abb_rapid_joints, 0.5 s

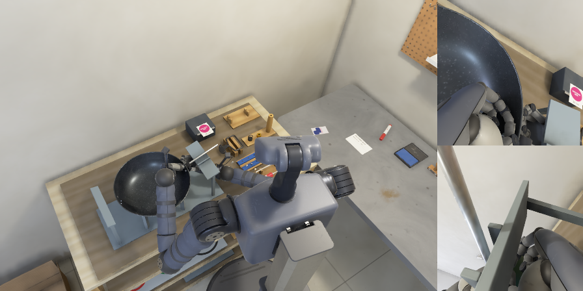R joints 27 -2 -53 60 164 -36 -34, 496 211 177, -27 87 42, 95 31 -4, 0, tips 16 36 105, 19 54 108, 7 44 68, -10 41 60, -21 40 55. L joints 3 25 3 127 37 -84 89, 493 214 178, 31 -78 -54, -64 -59 49, 0, tips 18 -40 105, 19 -50 107, 7 -45 63, -10 -43 56, -22 -42 51. Torso joints 730. Base. Camera -417 386 1478, 58 -22 -78, -33 -94 2
T_ROB_R: MoveAbsJ [27.4,-2.1,-52.9,59.6,163.7,-36.1,-34.4], vmax, fine, tool0;
T_ROB_R: g_MoveTo 0.0;
T_ROB_R: Set_thumb [16.4,35.7,105.3];
T_ROB_R: Set_index [18.7,54.3,108.1];
T_ROB_R: Set_middle [6.6,44.3,68.0];
T_ROB_R: Set_ring [-9.6,40.8,60.3];
T_ROB_R: Set_little [-21.2,40.1,54.8];
T_ROB_L: MoveAbsJ [2.5,25.2,3.2,126.9,36.9,-83.5,89.3], vmax, fine, tool0;
T_ROB_L: g_MoveTo 0.0;
T_ROB_L: Set_thumb [17.6,-39.7,105.5];
T_ROB_L: Set_index [19.5,-50.2,106.7];
T_ROB_L: Set_middle [6.8,-45.3,62.8];
T_ROB_L: Set_ring [-9.9,-42.6,56.2];
T_ROB_L: Set_little [-21.7,-41.9,51.1];
Set_torso [729.8];
Set_base [0.0,0.0,0.0];

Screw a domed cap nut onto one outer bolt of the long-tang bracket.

T_ROB_R: MoveAbsJ [27.4,-2.1,-53.0,60.1,163.6,-35.6,-34.3], vmax, fine, tool0;
T_ROB_R: g_MoveTo 0.3;
T_ROB_R: Set_thumb [18.2,37.7,105.0];
T_ROB_R: Set_index [18.9,51.8,106.9];
T_ROB_R: Set_middle [6.6,44.3,68.2];
T_ROB_R: Set_ring [-9.8,40.1,60.7];
T_ROB_R: Set_little [-20.9,40.1,54.7];
T_ROB_L: MoveAbsJ [1.1,27.2,5.3,128.3,39.4,-83.7,89.6], vmax, fine, tool0;
T_ROB_L: g_MoveTo 0.6;
T_ROB_L: Set_thumb [17.6,-41.7,105.6];
T_ROB_L: Set_index [19.4,-48.7,106.7];
T_ROB_L: Set_middle [6.8,-44.8,63.7];
T_ROB_L: Set_ring [-10.0,-42.7,55.8];
T_ROB_L: Set_little [-21.3,-41.9,51.0];
Set_torso [728.8];
